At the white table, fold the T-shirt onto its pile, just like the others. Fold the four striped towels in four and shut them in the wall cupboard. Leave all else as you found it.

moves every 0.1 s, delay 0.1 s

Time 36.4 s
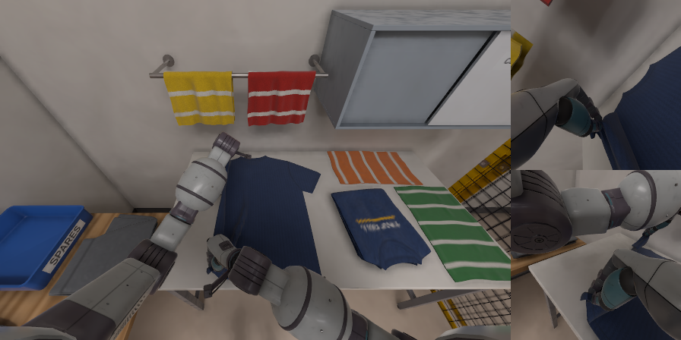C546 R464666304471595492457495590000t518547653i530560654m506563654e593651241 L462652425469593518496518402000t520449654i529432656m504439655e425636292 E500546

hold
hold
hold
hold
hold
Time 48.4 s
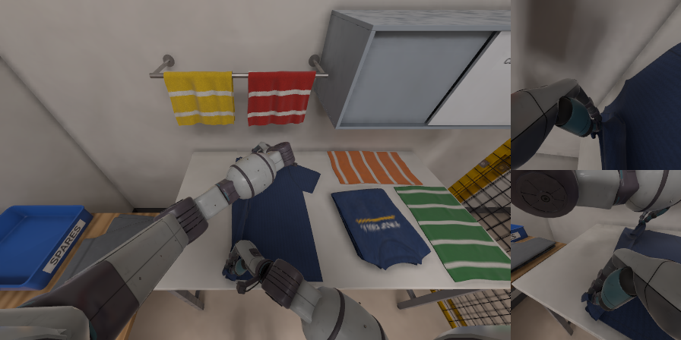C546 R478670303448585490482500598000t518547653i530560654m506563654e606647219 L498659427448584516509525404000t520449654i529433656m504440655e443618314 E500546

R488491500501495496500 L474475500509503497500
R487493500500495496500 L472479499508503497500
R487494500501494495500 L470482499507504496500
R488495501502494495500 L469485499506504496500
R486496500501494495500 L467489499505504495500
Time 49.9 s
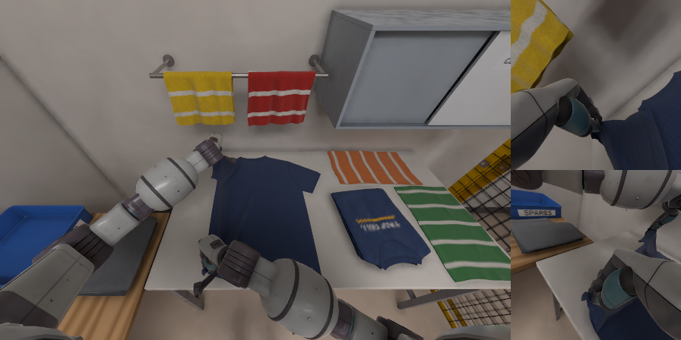C546 R458667303479597488449500586000t517547653i530560654m506564654e586652249 L447648427478590537494537407000t520449654i529433656m504440655e384616292 E500546

R489506500503494495500 L469515499494505496500
R490506500503494496500 L470516500493505496500
R490507500503494496500 L471519501492505496500
R491509500503493496500 L473522500492505496500
R491509500503493496500 L474524500492505496500
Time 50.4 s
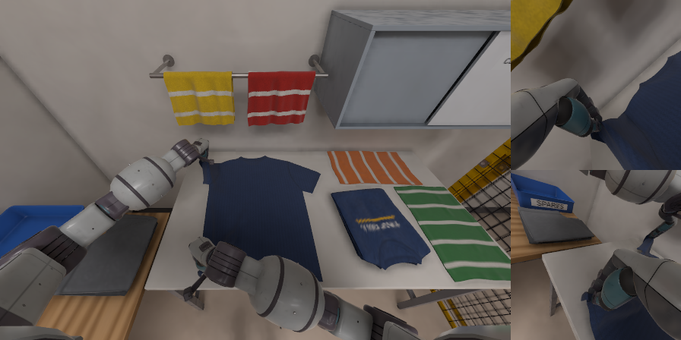C546 R453672303489599492439500579000t517547653i530560654m506564654e581652255 L432658426487596527488525404000t520449654i529433656m504440655e374610288 E500546

R491509500503494496500 L475525500491505495500
R492510500503495496500 L477526501491505495500e491486505
R492511500504495496500 L478527501490505495500
R492512500504495496500 L480528501490504496500
R493512499503496496500 L485528501490503496500
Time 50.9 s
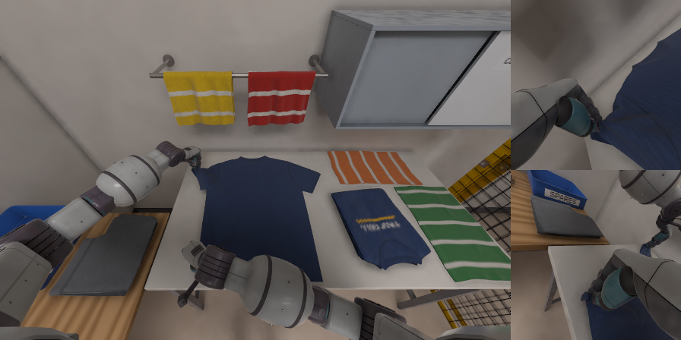C546 R449677303497600497431500573000t517547653i530560654m506564654e577652259 L419673426497599511481510402000t520449654i529433656m504439655e371604290 E500546

R495513500503497497500 L490528501491503497500
R498511500e501499503 L494521501494502498500
R500508499500499500500 L498514501496500499500
R500504500 L500507500
hold
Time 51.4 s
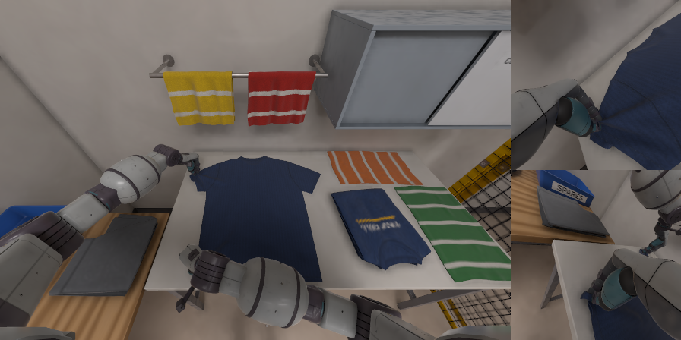C546 R447682304500600500429500570000t517548653i530560654m506564654e576651261 L417682426500600500479500402000t520449654i529433656m504439655e375604295 E500546

hold
hold
R500502500500500500500
Rt507526489i498486493m500494496 Lt504473488i500518491m502506495
Rt505505497i499505500m500509500 Lt503497496i501497499m501490499
Rt504484500i501522501m500520501 Lt501520500i501483499m500477500
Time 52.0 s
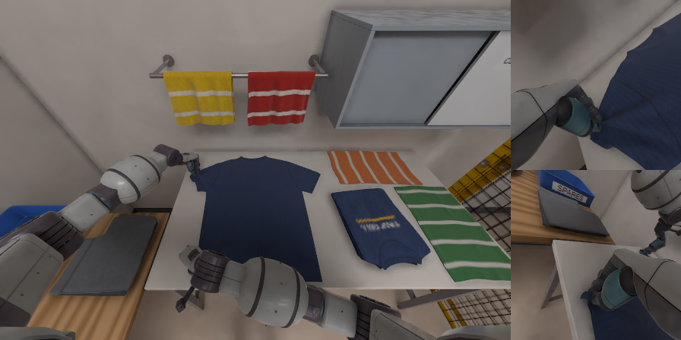C546 R447682303500600500429500570000t516548652i527563654m505567654e576651261 L417682426500600500479500402000t520448653i530431655m504436654e374604295 E500546

Rt506478501i502526500m501516499 Lt501526501i500479500m501475500
Rt504476501i502525499m500520500 Lt500525501i500478499m502481500
Rt502483500i501519498m500516500 Lt500517499i500484499m501492500
Rt502488500i501510499m500507501 Lt500511499i500490499
Ri500500501
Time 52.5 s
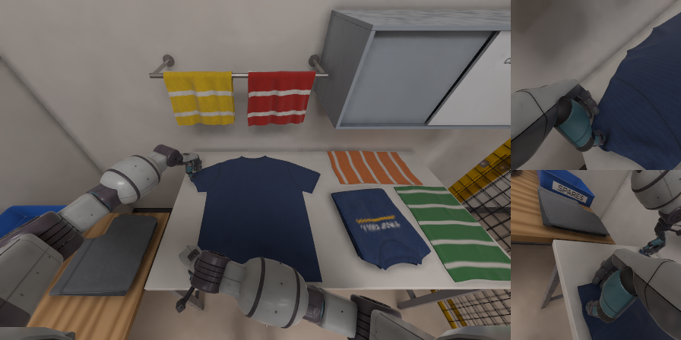C546 R447682303500600500429500570049t522524652i530594653m506592654e576651260 L417683426500600500479500402046t521476652i530408653m506411654e375604294 E500546

Rt500505500i499499501m500501500 Lt500496500i500496501
Rt500521498i499492500m500498500 Lt501483499i500506500m500503499
Rt501533494i499485498m500494499 Lt502472496i500515499m501507498
Rt502532491i500483496m500492498 Lt503467491i500521496m501510497
Rt501520494i500488497m500492498 Lt502478493i500514497
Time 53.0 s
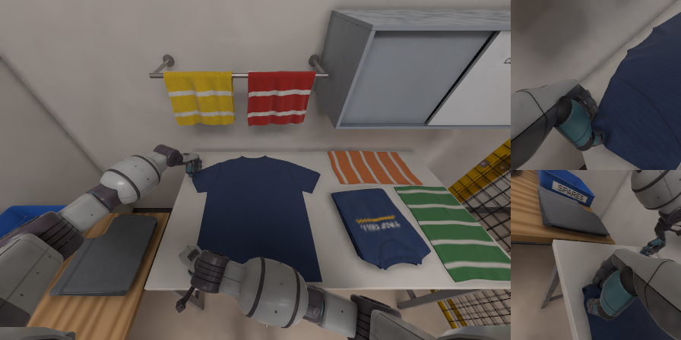C546 R447682303500600500429500570019t523546649i529583653m506587653e576651260 L417683426500600500479500402022t523458650i530415653m506415653e375604294 E500546

Rt500503500i500497500m500495500 Lt500494499i500505500m500505500
Rt499492505i500503502m500499501 Lt499508504i500497502m500501501
Rt499490505i500504502m500500501 Lt498510505i500496502m500500502
Rt499491504m500500501 Lt499509504
Rt499494502i500503501 Lt499506503i500497501
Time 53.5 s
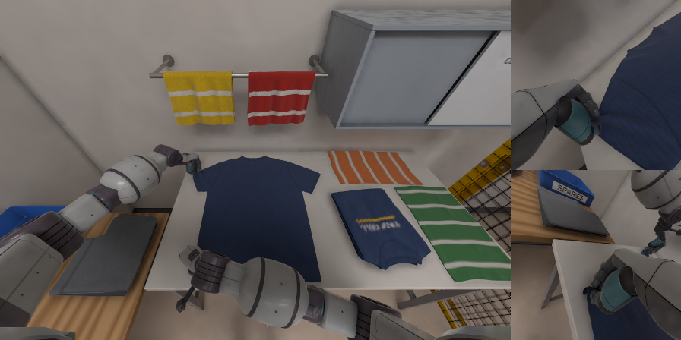C546 R447682303500600500429500570012t523549650i530580653m506582653e576651260 L417682426500600500479500402012t522453650i530420653m506421653e375604294 E500546

Rt499495502 Lt500504502
Rt499496501i500502501m500500501 Lt500503501i500498501
Rt500496501i500502501 Lt500502501
Rt500497501 Lt500502501
hold
Lm499501501
Lt500501500
hold
Rt500498500
R500497500500499500500t500497500 L500497500500502500500t500502500m500499500
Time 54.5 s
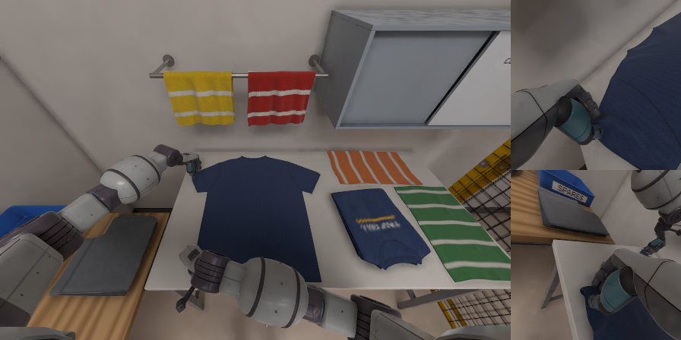C546 R447682303500600500429500570020t522542653i530584654m506581654e576651260 L417682426500600500479500402019t522459653i530418654m505422655e374604294 E500546

R500491500500497500500t500494501m500502500 L500492500500504500500t500505500i500499500m500497500
R500487501500493500500t500492501 L500487501500506501500t500508500i500499500m500495500
R501487501500489500500t500493500m500502500 L500486500501510501500t500507500m500495500
R500490500500486500500 L500489500501513502500
R499493499500484500500t500498500 L498493500502515503500
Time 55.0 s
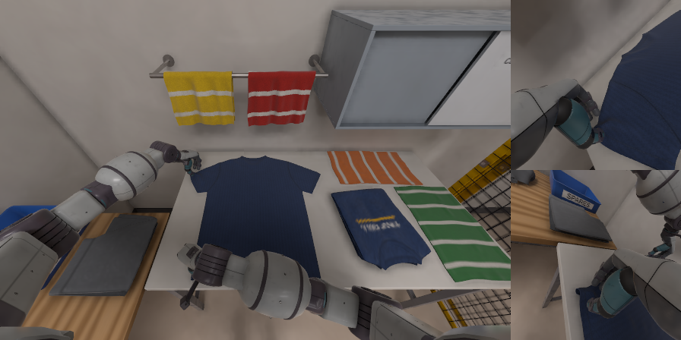C546 R448676304500600501419500558031t521533653i530584654m506584654e579648267 L416677426498600502464501407031t521467653i530416654m505416655e372601295 E500546

R499496499499483500500 L497496500502516503500
R499498499499483500500 L496498500502516503500
R499498499499483500500 L497497500502515503500
R499498499499483500500 L497497500502515502500
R499499499499483500500 L496498500502516503500
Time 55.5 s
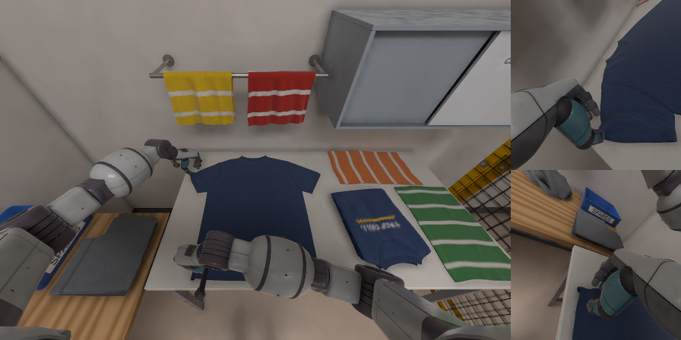C546 R447674303500600501405500530032t521532653i530584654m506584654e582642280 L415675426493599508438502421031t521468653i530416654m505416655e372599296 E500546

R499500499499483500500 L496499500502516503500
R498499499499483501500 L497499500502515503500
R499500499499483500500 L498500499502515503500e503496506
R499500499499484500500 L500501499502515503500
R499500499499484500500 L500500500502515502500
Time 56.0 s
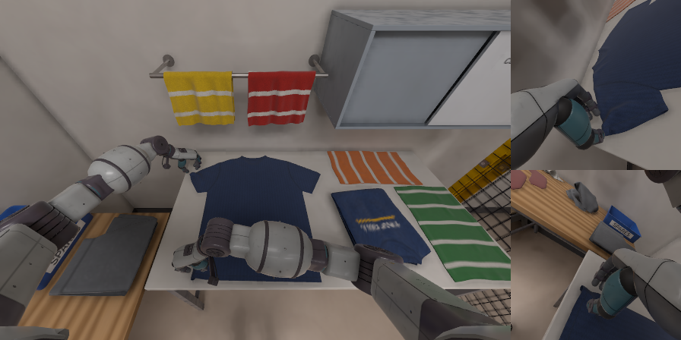C546 R446674302500600501400500499032t521532653i530584654m506584654e583634291 L413674426490598515418500442031t521468653i530416654m505416655e373597298 E500546

R500502498499483500500 L500502499502514501500
R500501500499483500500 L500501499503514502500
R499501500499483500500 L499501499503514502500
R499501500499483500500 L499501500502514501500
R499501499499483500500 L500501500502513501500
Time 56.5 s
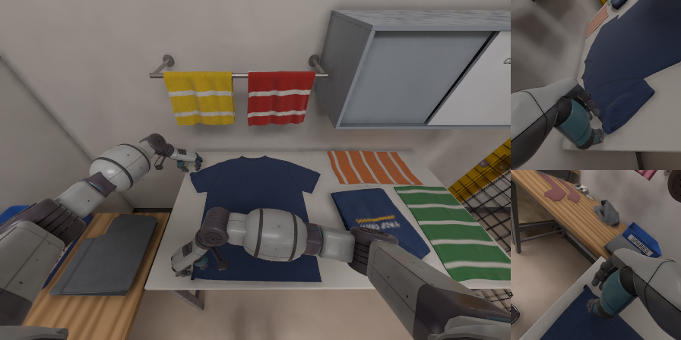C546 R446675302500600501405500468032t521532653i530584654m506584654e581628301 L413675426492597522406500466031t521468653i530416654m505416655e376598301 E500546

R499502499499483500500 L501502499502513502500
R500503499499483499500 L500503499502514502500
R500502500499483499500 L499503500502514502500
R499503500500484500500 L499503500502513502500
R500503500500485500500e488491513 L500504499502513502500
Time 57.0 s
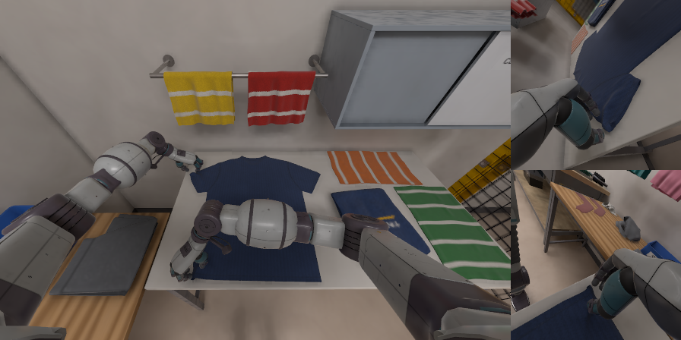C546 R445676301500600500420500439032t521532653i530584654m506584654e575623308 L413676426495596529400498491031t521468653i530416654m505416655e380598304 E500546

R500503499499487499500 L500503499502510501500
R500502500499491499500 L500502500501507501500
R500501500500496500500
L500500500500501500500
R500500500500500500500
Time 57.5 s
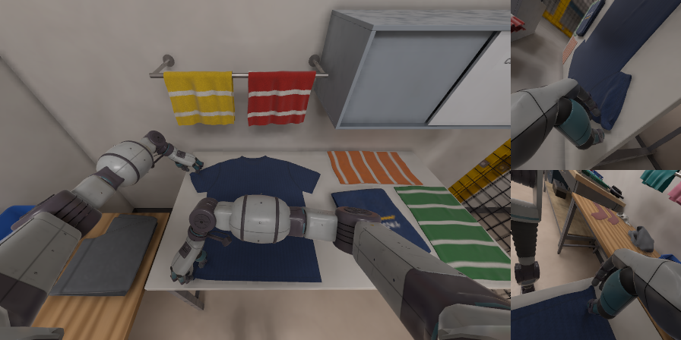C546 R445677301500600500430500429032t521532653i530584654m506584654e572620311 L413677426498595531400497503031t521468653i530416654m505416655e382598306 E500546

hold
hold
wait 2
L499499500
hold
hold
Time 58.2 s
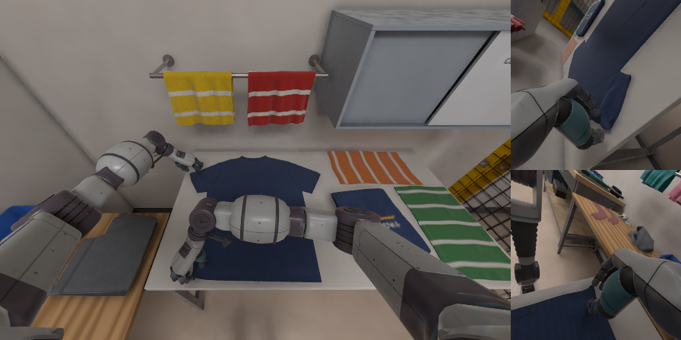C546 R445677301500600500430500429032t521532653i530584654m506584654e572620311 L413677426498595531400497503031t521468653i530416654m505416655e382598306 E500546

hold
R501502500 L501502500
R501504500 L501504500500500498500
R501506500 L501507500500500496500
R501508500 L502509499500500495500
R501510501499500501500 L502510500500500494500
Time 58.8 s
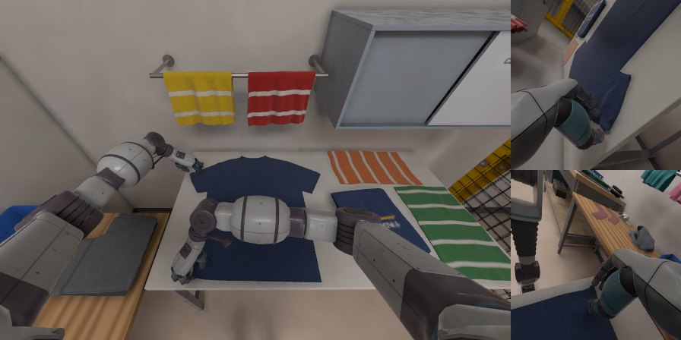C546 R446679301500600500430500429032t521532653i530584654m506584654e572621310 L413679426502595531400501503031t521468653i530416654m505416655e384600307 E500546

R501510500 L501510500500500494500
R501507500 L502508500500500496500
R500505501 L501505500500500498500
Ri500501500
hold
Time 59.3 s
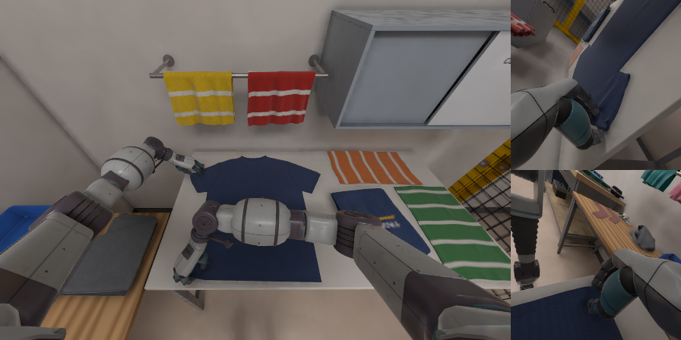C546 R445682301499600499430499429032t521532653i530583654m506584654e572622310 L414682426509595531400508503031t520468653i530416654m505416655e387601309 E500546

Lt501501501
L500504500499500499500t502501501
hold
hold
R501504501t500501500i501502501 L500504501t503500501i500499501m500501500
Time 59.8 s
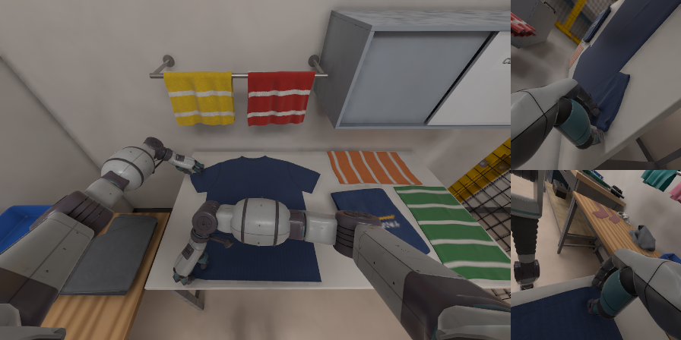C546 R445682301499600499430499429032t521532653i530583654m506584654e572622310 L414682426509595531400508503031t520468653i530416654m505416655e387601309 E500546

R501504502t500504500i500498501m500497500 L501504501t502496500i500502500m500504500
R502504503t500505500i500496500m500495500 L503504501t502495500i500505500m500505500
R503504504t500505500i500495500 L504504501t502494500i500506500m500505500
R504504504t500505500i500494500m500495500 L505504501t502494500m500505500
R503504504t500504500i500495500m500495500 L505504500t502494500i500505500m500505500
R503504504t500504500i500495500m500495500 L504504500t502494500i500505500m500505500
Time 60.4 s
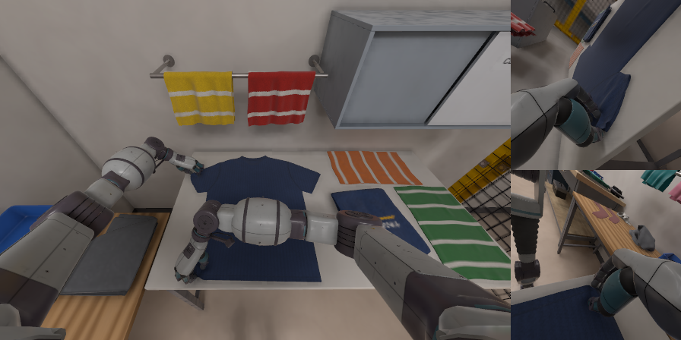C546 R447682302499600499430498429020t521538653i530578655m506578654e573622309 L415682426509595531400508503021t519464654i530422655m505423655e388601308 E500546

R503504504t500504500i500495500m500495500 L504504500t502494500i500505500m500506500
R503504504t500504500i500495500m500495500 L504504500t502493500i500505500m500506500
R503504504t500504500i500495500m500495500 L504504500t502493500i500505500m500506500e499499500
R503504503t500504500i500495500m500495500 L503504500t502493500i500505500m500506500e499498500
R503504503t500503500i500495500m500495500 L503504500500500500500t502493500i500505500m500506500
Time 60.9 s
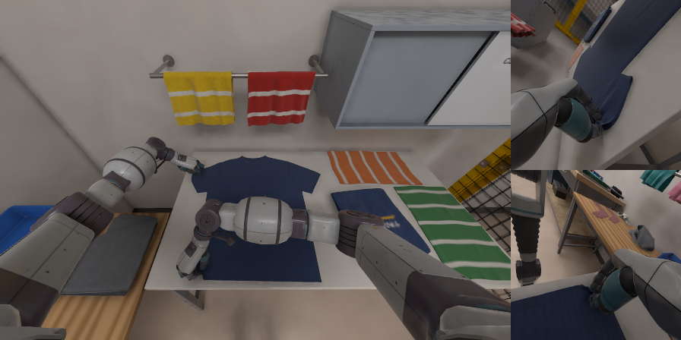C546 R448682303499600499430498429005t522545653i530571655m506570655e574622309 L417682426509595531400509503003t520455654i530431655m505432655e387601308 E500546

R503504503t500504500i500494500m500495500 L503504500t501493499i500505500m500506499
Rt500504500i500499500m500494500 Lt501493499i500505500m500505499
R502505502t500506499m500494499 Lt501495499m501501500
R501505502t501509498i500492498m500496498 Lt502482494i500509496m501504498
Rt502521493i499483495m501493496 Lt504470488i499517492m501508496
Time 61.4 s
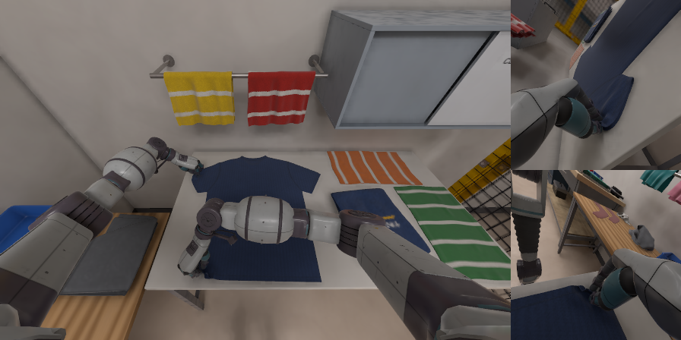C546 R448681304498600499430498429000t521546654i530568656m506565656e574622310 L418682426509595531400509503000t520453654i530436655m506439654e387601308 E500546

Rt504532487i499476490m501489494 Lt505461483i499523489m501511494
Rt504536484i499475488m501487493 Li499523489m501508496
Ri500476489
hold
L500504500t505464484
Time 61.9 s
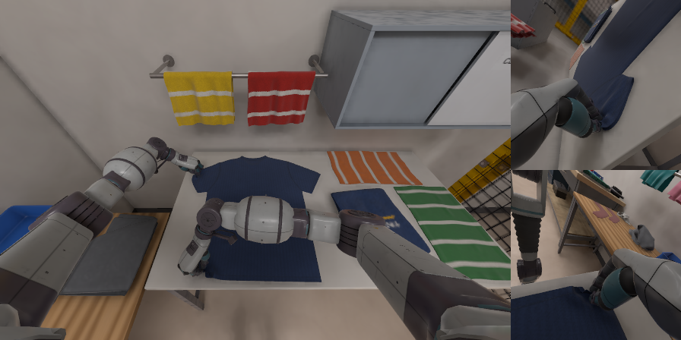C546 R448682304499600499430498429000t521546654i529565655m505565655e574622310 L418682426509595531400509503000t520450654i530434655m507442653e387601308 E500546

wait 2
R501503501500501500500 L501500500500500501500
R502500500499502500500 L502495500
R502494499499504501500 L505485500502500503500t505466485i498523490
R503489498499506502500 L509474500503500504500t504473489i498519492m499505497
R504487497498508503500 L513469499504500505500t503479493i498514495m499503499
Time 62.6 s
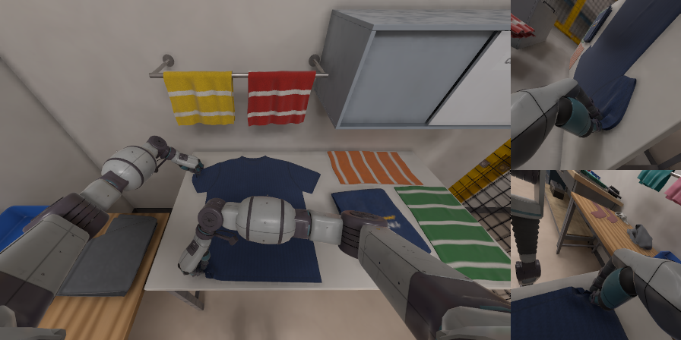C546 R449679303498600498426497432000t521547654i529565655m506562654e578622308 L420677425506594533400506503000t521450654i531434655m507442653e382600304 E500546

R505488496497511504500 L515470498504500506500t503482494i499513495m499502499
R507490497497512504500 L519472498505500507500
R509492498497513505500 L522472499505500507500e487488496
R510492500497514505500 L523474500505501507500e490487499
R511493499497514505500 L525475500506501507500
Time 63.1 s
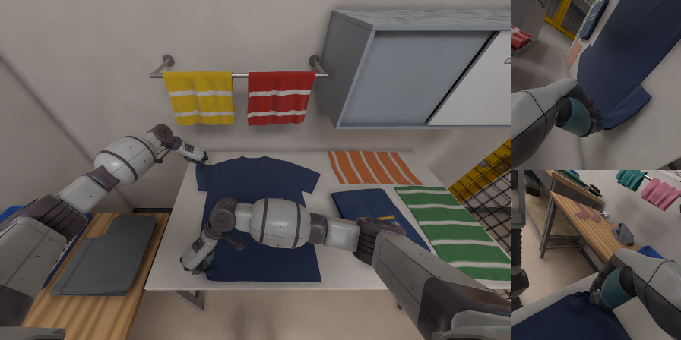C546 R453673303488599494413487452000t521547654i529565655m506561654e590624301 L431659426493590542400491503000t520450654i530434656m505441653e375594302 E500546

R511494498497513506500 L527479498505500508500
R511495498498513506500 L528479499504500507500
R512494499498513506500 L530479500504500507500
R513495498498513507500 L532482500504500507500
R513496499499513507500 L534483500504500507500
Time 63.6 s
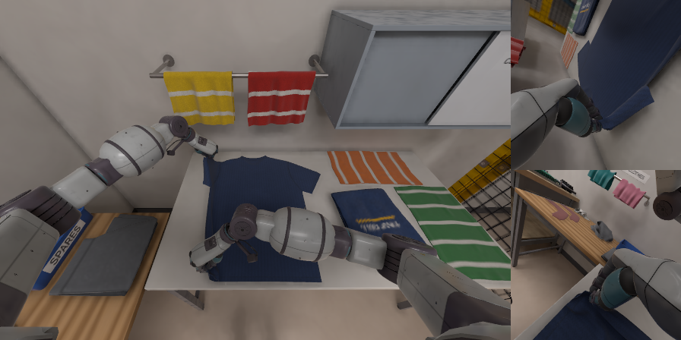C546 R459669302476597494406475476000t521547654i529565655m506561653e604627288 L446647426481585550403477501000t520450654i530434656m505441653e376590306 E500546

R513496499499513506500 L534486500503500508500
R512497498499513506500 L535490500503499508500
R512499499499514507500 L534494500503499507500
R512501499500514507500 L534502499501499507500
R511501498501514506500 L534506500499497507500e527499519
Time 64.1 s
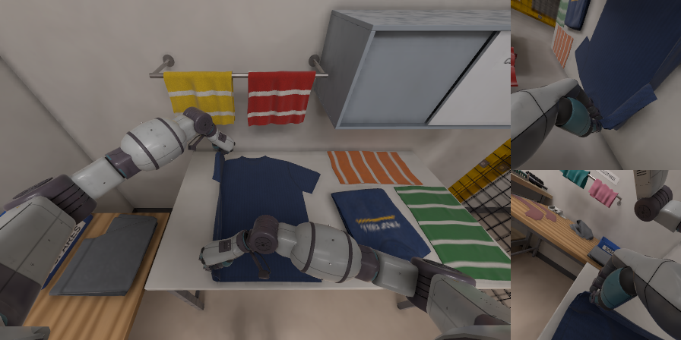C546 R465668302464593500407464500000t521547654i529565655m506560653e616630271 L463643426469579554407464499000t520450654i530434656m505441653e385589314 E500546

R510503498501514506500 L535511501498496506500t503479492i499515494m501504498
R510504498501514506500 L535515501498497506500t503480493
R510505498501514506500 L534518500498497507500
R509504498502514506500 L533519500498496507500t504477492i499517494m501505498
R509505498502514505500 L531520500497496506500t504474490i499519492m501506497
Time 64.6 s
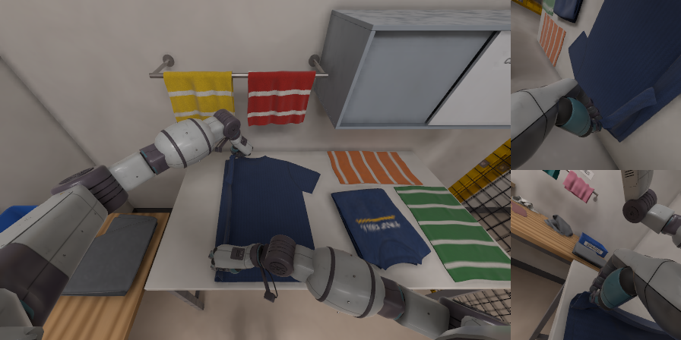C546 R470669302455589512414454523000t521547654i529565655m506560653e621635247 L481650426456576548412453494000t520449654i529433656m506441654e404591323 E500546

R508506498502514505500 L529521500497496505500t505471488i499521491m501507496
R507507498503514505500 L527523501496495505500t505467486i500523490m500508496
R506508498503514505500 L525527501495494505500t507464484i502526489m500509495
R506510499503513505500 L524528501495493505500
R506511499503513505500 L522529500495493505500
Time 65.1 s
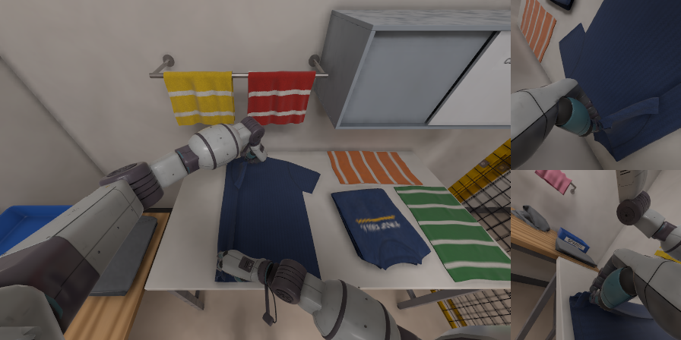C546 R474673302452584526427445541000t521547654i529565655m506560653e617641219 L495663427444575536418444490000t520448654i530434656m505442653e426594329 E500546

R505512498503512504500 L520530500495493504500
R503512498504511503500 L517529500495494503500
R502510499503509503500 L512522500496495502500
R501508499502506502500 L507515500498496501500
L503508500499498500500t506467485i498524489
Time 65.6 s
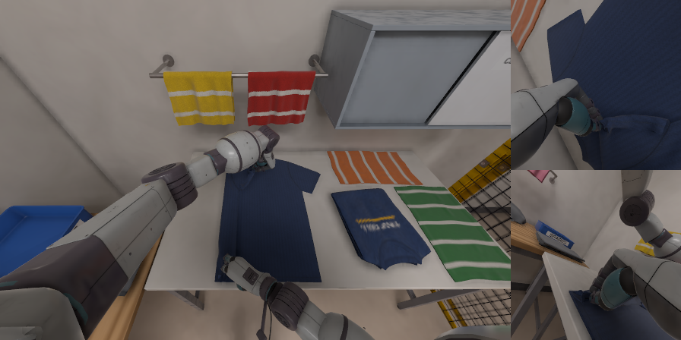C546 R476677302452579538439439550000t521547654i529565655m506560653e606643197 L502676426437574524422439486000t519448654i530434656m505442653e445596330 E500546

R500503500 Lt505474489i499520492m502505497
R500501500500501500500 Lt503480493i498515494m501503498
Lt502483494i496512495m501503499
L500501500
hold
